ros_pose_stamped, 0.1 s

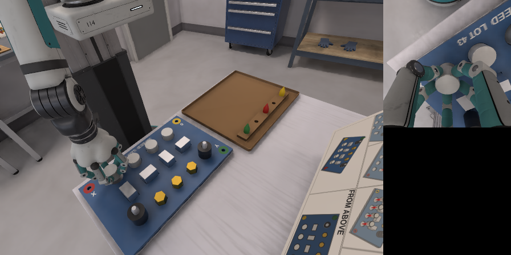R 477 -284 59, 0 0 -100, 100 4 0, 34, tips 0 -24 146, 24 -8 146, 15 20 146, -15 20 146, -23 -7 146. Camera 874 -326 513, -51 48 -71, 74 67 -8
pose: {position: {x: 0.4765, y: -0.2843, z: 0.0588}, orientation: {x: 0.692, y: 0.722, z: 0.001, w: 0.000}}
gripper: {position: 0.0336}
thumb: {thumb_x: 0.0000, thumb_y: -0.0243, thumb_z: 0.1460}
index: {index_x: 0.0237, index_y: -0.0077, index_z: 0.1457}
middle: {middle_x: 0.0151, middle_y: 0.0202, middle_z: 0.1461}
ring: {ring_x: -0.0146, ring_y: 0.0202, ring_z: 0.1462}
little: {little_x: -0.0232, little_y: -0.0073, little_z: 0.1460}

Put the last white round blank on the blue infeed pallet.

pose: {position: {x: 0.4766, y: -0.2838, z: 0.0587}, orientation: {x: 0.692, y: 0.722, z: 0.000, w: 0.001}}
gripper: {position: 0.0182}
thumb: {thumb_x: 0.0000, thumb_y: -0.0071, thumb_z: 0.1369}
index: {index_x: 0.0005, index_y: -0.0005, index_z: 0.1326}
middle: {middle_x: 0.0008, middle_y: -0.0009, middle_z: 0.1329}
ring: {ring_x: 0.0004, ring_y: -0.0010, ring_z: 0.1321}
little: {little_x: 0.0000, little_y: 0.0016, little_z: 0.1319}
